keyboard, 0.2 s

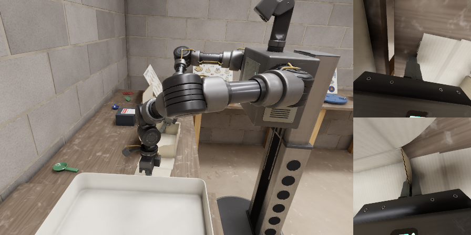R -59 556 1061, -44 89 4, 10 0 99, 3. L -82 568 653, 0 100 -1, 11 1 99, 0. Base. Camera 581, 2 41 91, 100 -5 0

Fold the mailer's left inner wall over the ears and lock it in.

L> r3
